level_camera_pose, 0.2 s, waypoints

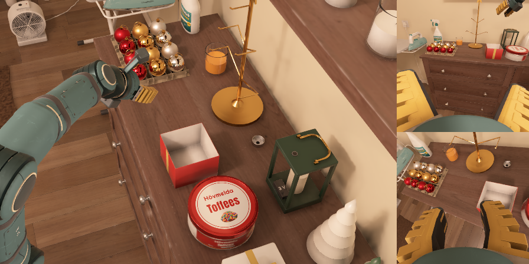R -112 814 823, 37 68 64, 76 18 -62, 46. L -725 882 757, 86 12 49, 47 14 -87, 87. Camera 2030, 3 77 64, 100 -3 0
R472704456537568564576518438046 L319721439586512549547514413087

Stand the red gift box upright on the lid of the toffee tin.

R477714458541576551569512428045
